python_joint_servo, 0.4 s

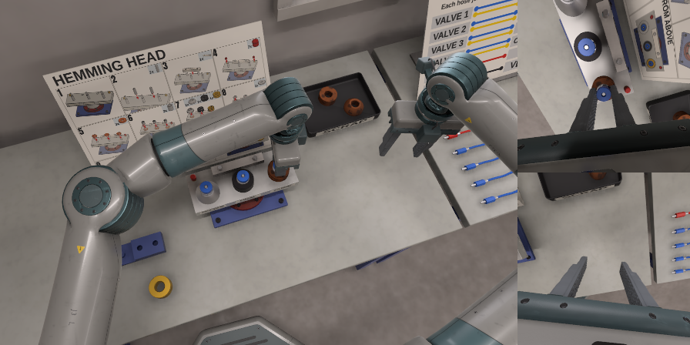R joints 114 72 -99 103 -80 102 -133, 519 -498 184, 0 0 -100, -27 -96 0, 66. L joints 99 -15 -86 65 97 -95 164, 564 -229 149, 0 0 -100, 99 -11 0, 27. Torso joints 642. Base. Camera 233 -95 959, 37 -9 -93, -24 -97 0
right.servo_j([1.998, 1.265, -1.726, 1.801, -1.388, 1.785, -2.321])
right.gripper.move(0.066)
left.servo_j([1.736, -0.255, -1.504, 1.137, 1.702, -1.654, 2.863])
left.gripper.move(0.027)
torso.move(0.642)
base.move(0.000, 0.000, 0.000)

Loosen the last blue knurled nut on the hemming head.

right.servo_j([1.998, 1.264, -1.726, 1.800, -1.387, 1.785, -2.322])
left.servo_j([1.732, -0.257, -1.497, 1.132, 1.696, -1.662, 2.524])
left.gripper.move(0.038)
